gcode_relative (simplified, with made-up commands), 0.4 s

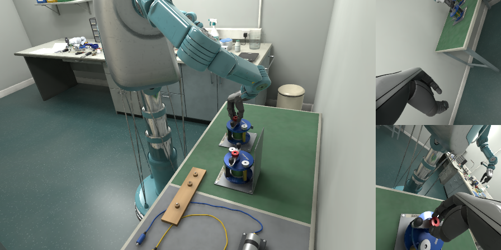R 276 -369 121, 0 -2 -100, -12 99 -2, 16, tips 14 29 124, 24 60 126, 6 60 125. L 459 298 211, 31 14 -94, -42 91 0, 11, tips 16 -28 124, 16 -65 125, 6 -43 74. Base. Camera -156 -1148 656, 23 81 -53, 94 -33 -9

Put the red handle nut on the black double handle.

T1 G91 G1 X-0.2 Y-0.7 Z0.9 A-0.2 B0.0 C-10.6 S0.8
